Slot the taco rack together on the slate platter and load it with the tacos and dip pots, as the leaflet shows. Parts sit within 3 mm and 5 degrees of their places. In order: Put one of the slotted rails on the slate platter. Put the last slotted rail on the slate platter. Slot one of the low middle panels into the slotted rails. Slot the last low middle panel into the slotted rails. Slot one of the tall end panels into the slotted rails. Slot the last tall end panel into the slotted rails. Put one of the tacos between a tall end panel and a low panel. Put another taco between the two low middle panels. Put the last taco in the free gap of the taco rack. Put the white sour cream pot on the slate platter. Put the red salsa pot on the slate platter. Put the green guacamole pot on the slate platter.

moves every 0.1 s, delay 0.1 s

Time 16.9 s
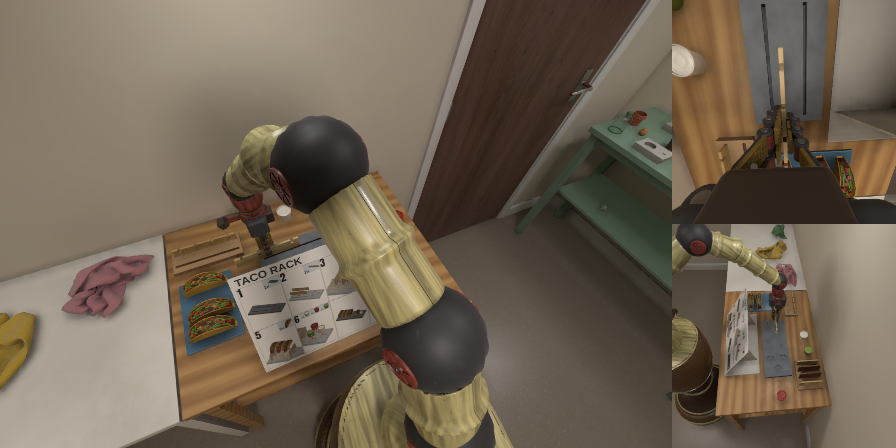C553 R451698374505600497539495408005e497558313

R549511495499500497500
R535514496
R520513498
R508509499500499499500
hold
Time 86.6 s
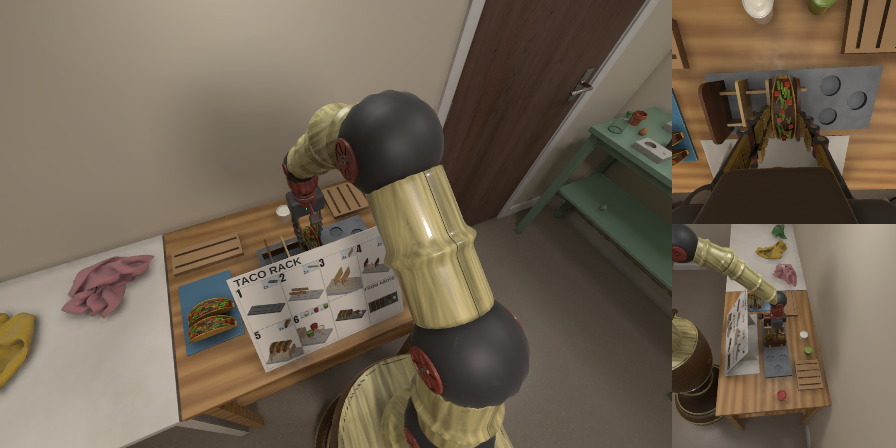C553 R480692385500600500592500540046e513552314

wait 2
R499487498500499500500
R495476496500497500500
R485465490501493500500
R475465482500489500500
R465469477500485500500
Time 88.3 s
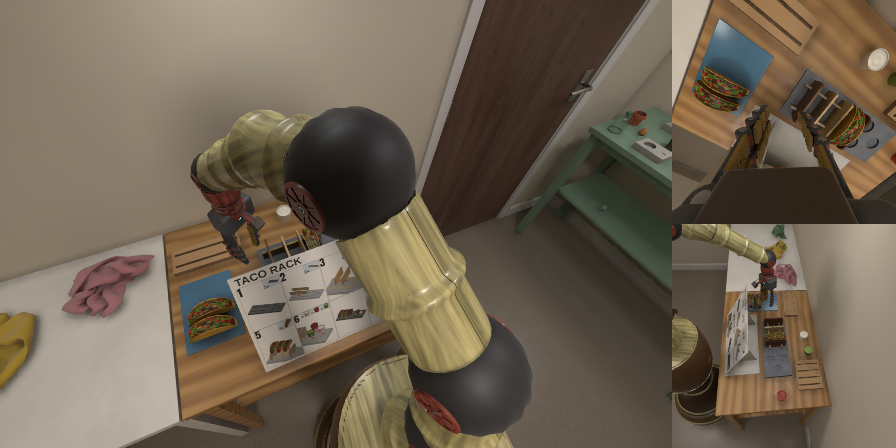C553 R439673359500600501550499587046e501546296

R470503473500481501500
R471504472500481501500
R472506472500481501500
R474508472500481501500
R476510472500481501500
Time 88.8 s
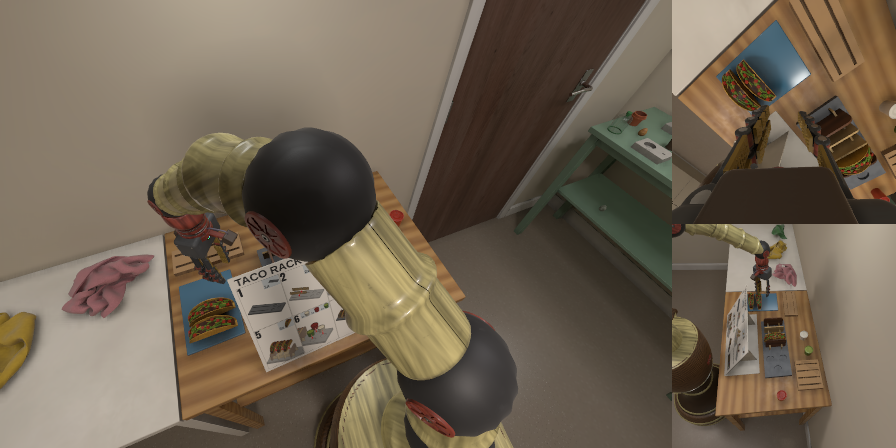C553 R423676346500600500518499598046e494548293

R479512472499481500500
R482514471499481500500
R486517470500480501500
R490521470500481501500
R498526470500483501500
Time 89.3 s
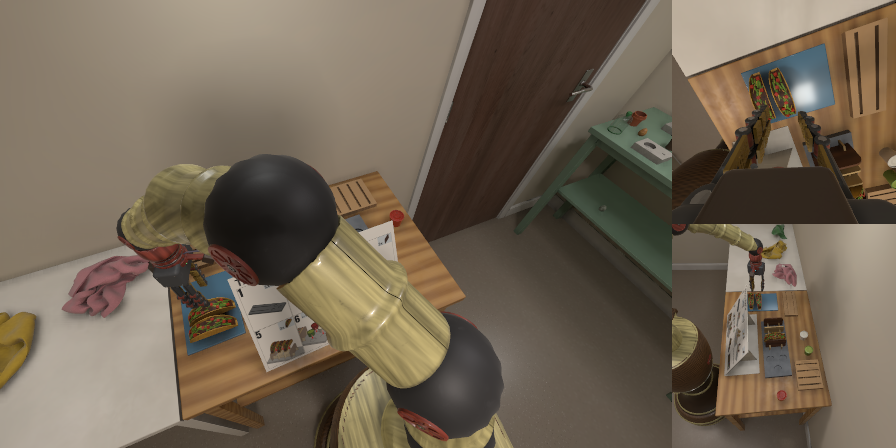C553 R412683332501600500485500599046e486552289

R504530473499486500500
R507527480500491501500
R506519489500496501500
R505509495
R503502498
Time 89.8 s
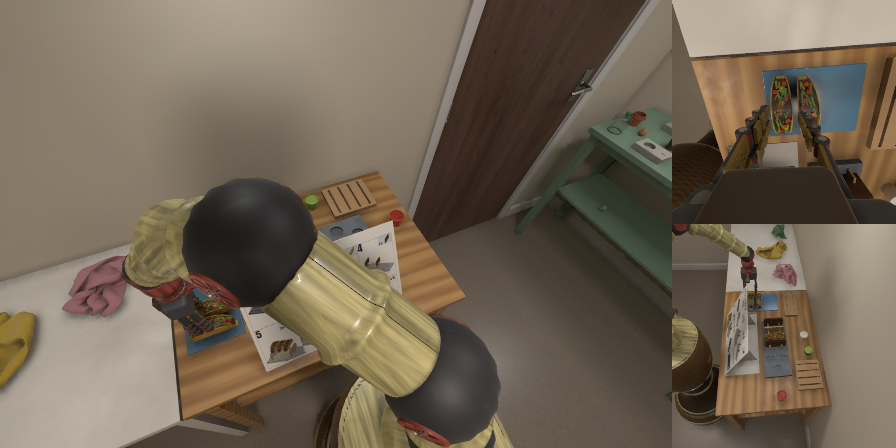C553 R413697321500600501465499594046e482555287

Re492501504
hold
hold
hold
R502502499500499500500
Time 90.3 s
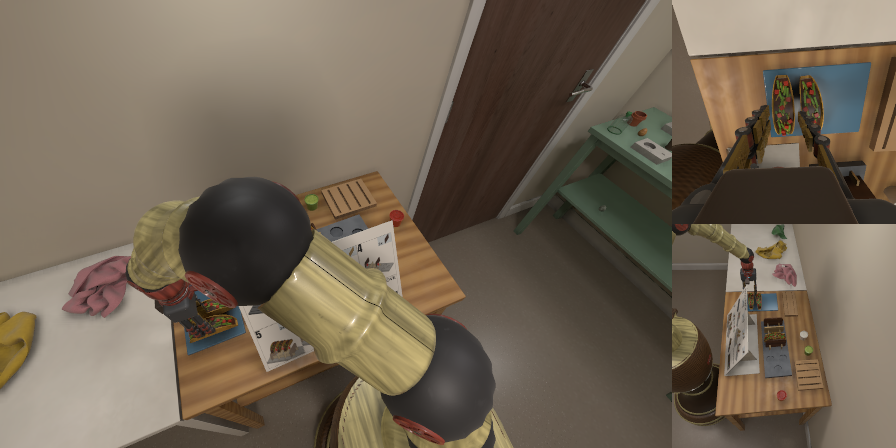C553 R413698321500600500465500594046e481555287

R502506499
R501508499
R501505499
R501502499
hold
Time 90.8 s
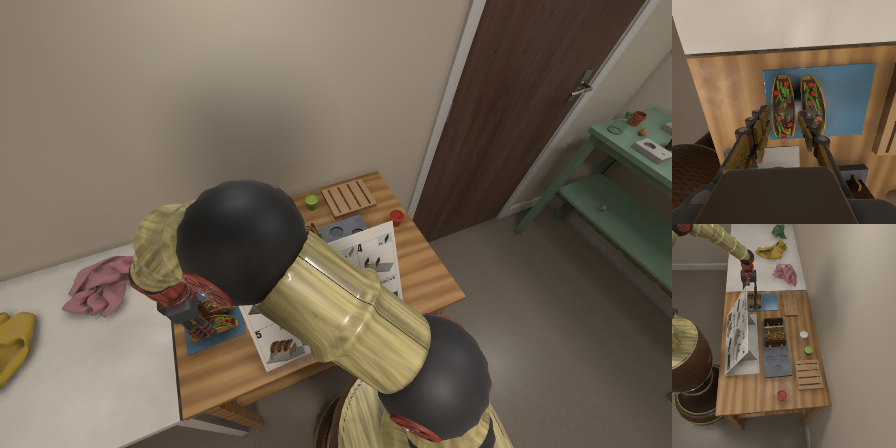C553 R413701321500600500464500593046e480557287

hold
R502499499500500500490
R501500500
hold
hold
hold
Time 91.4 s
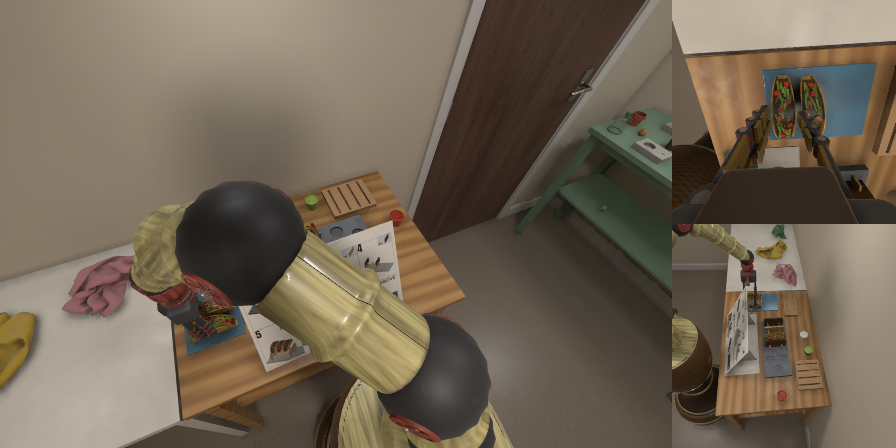C553 R413701321500600500464500593042e479557288

hold
hold
hold
R502487499
R502475499
R501466499
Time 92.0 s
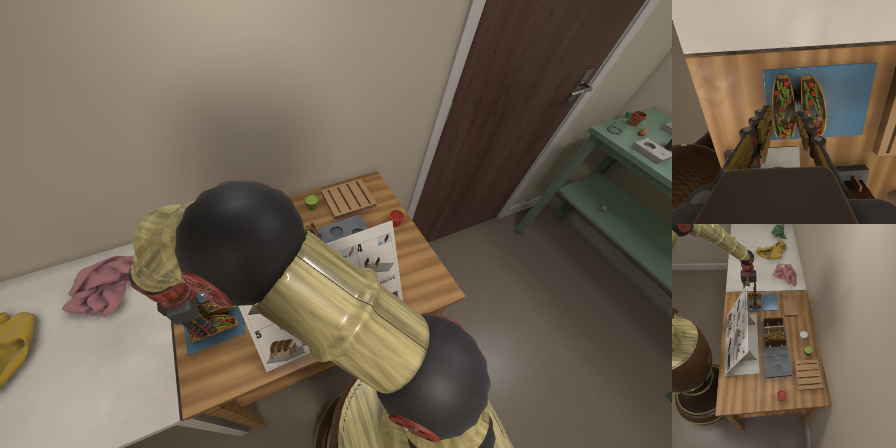C553 R413701321500600500464500593038e480556287

R502467499
R501477500
R500490500
hold
hold
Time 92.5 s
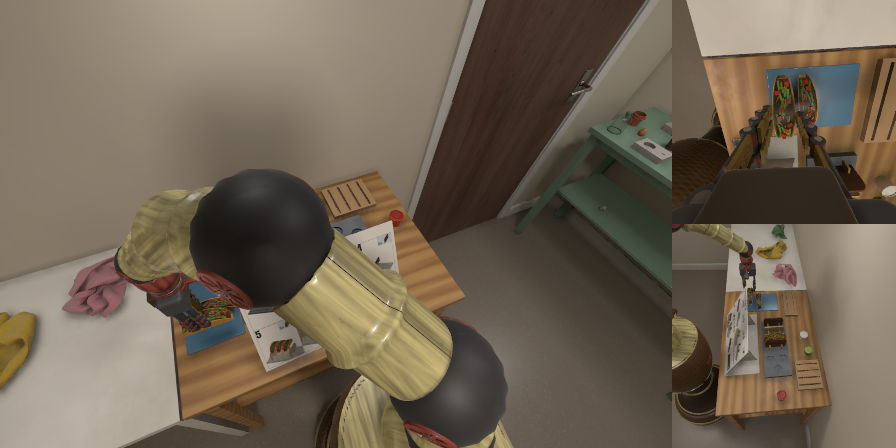C553 R413689321500600500464500593038e485551285

hold
R504487501500502500500
R506478505500505500500
R510472513500510501500
R515475519500515500500
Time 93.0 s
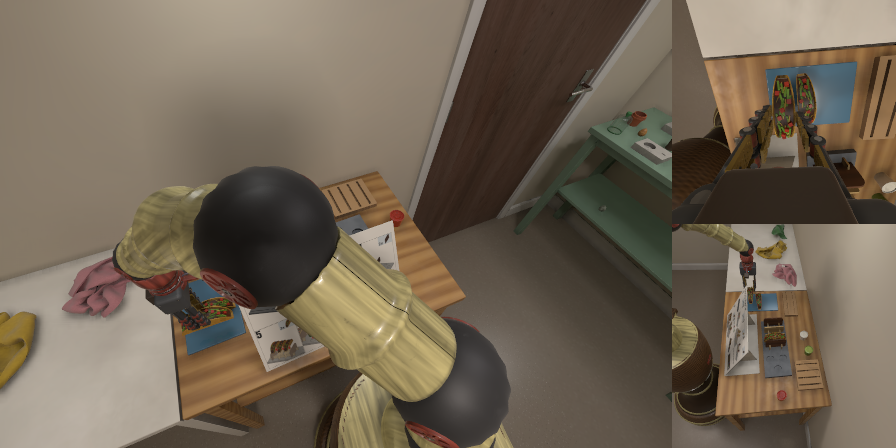C553 R414685322500600500466500594038e488549284

R517479524500519500500
R518484525500520500500
R519488524500520500500
R520489524500519500500
R522491524500519499500
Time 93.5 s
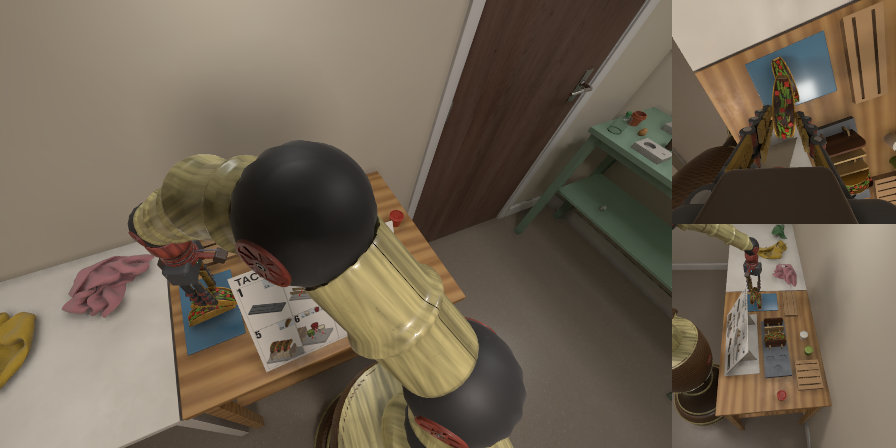C553 R421676333499600500497500600038e495546287

R523492525500519499500
R523494525500520500500
R523494525501520500500
R524495525501519500500
R525495526501519499500
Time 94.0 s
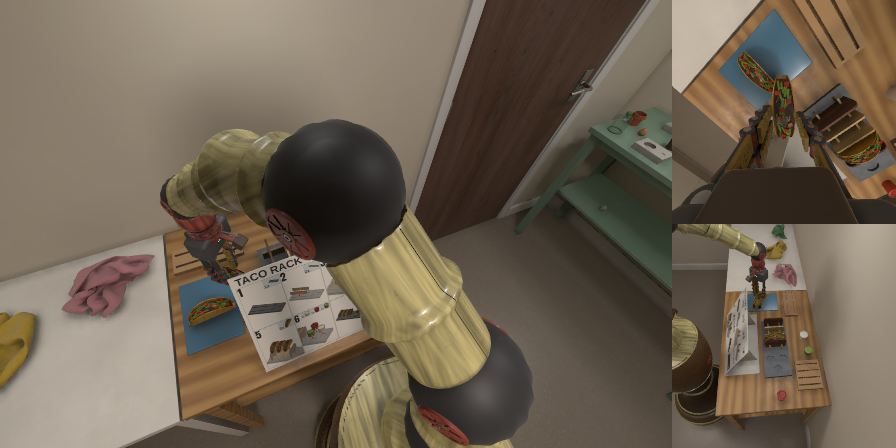C553 R432674345500600499530501595038e500544291

R526497526500519500500
R526497526500519500500
R527498525500519500500
R528498526501519499500
R529499526501519499500
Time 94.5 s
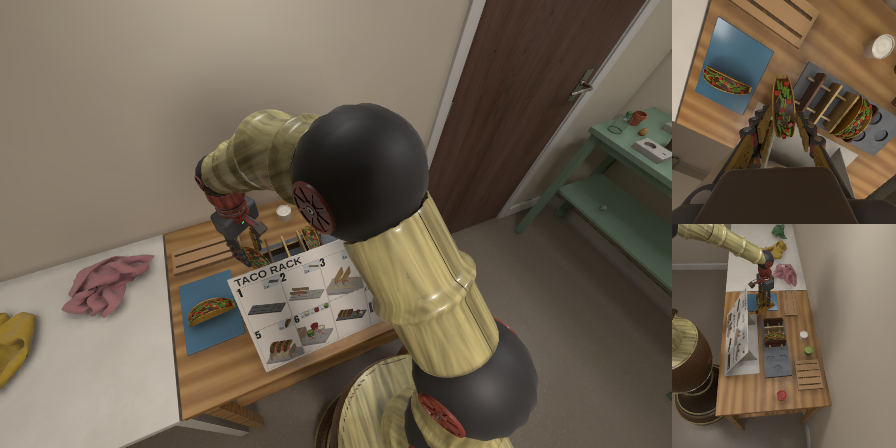C553 R444673359499600499560501580038e505544295

R529500526500519500500
R529501526500519500500
R530503526500519500500
R529504525501518499500
R527506522501516499500
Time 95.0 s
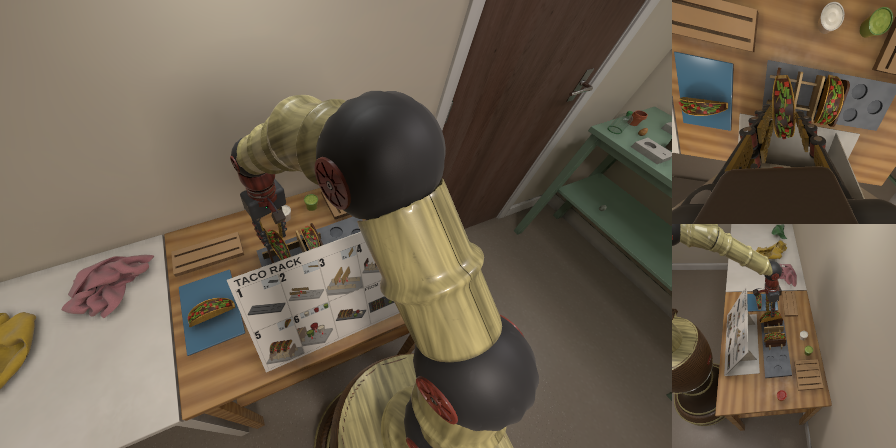C553 R458674372499600499583501556038e509545301

R521507516501511499500
R514507510500507500500
R507503504500504500500
R503500501
hold
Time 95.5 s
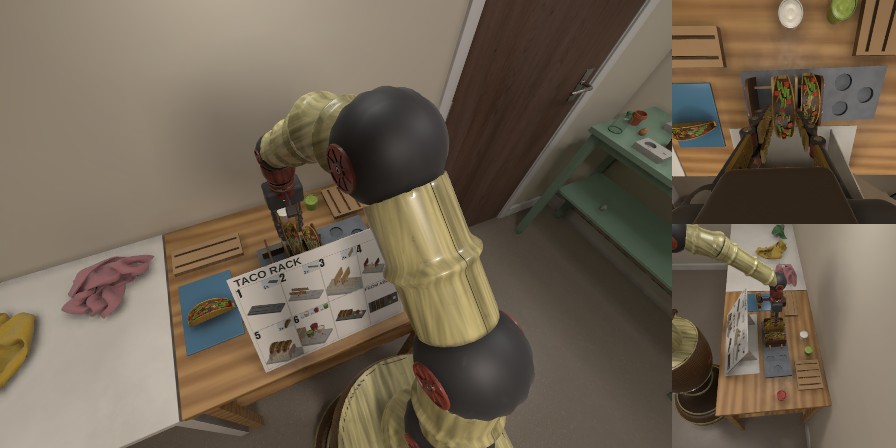C553 R467678379500600499592501539038e511547306

hold
R501508499501500500500
R501517499
R502523499
R501520500
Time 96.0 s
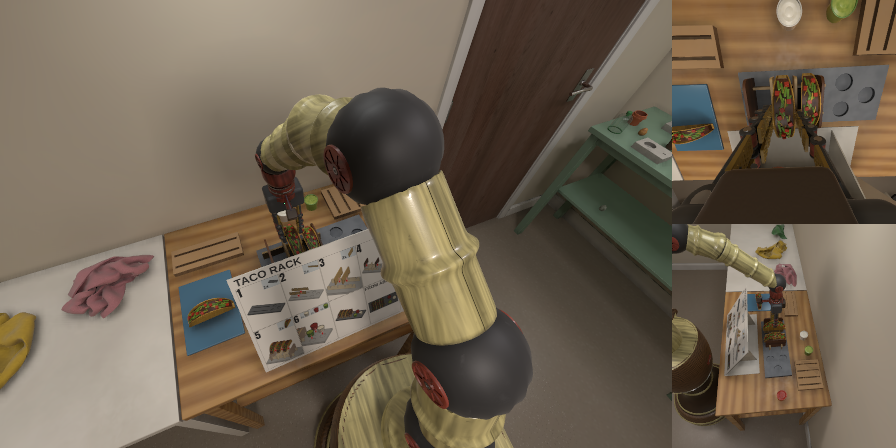C553 R467682379500600500592500539038e510548308

R502516500
R502512499
R502507499
R502503499
hold
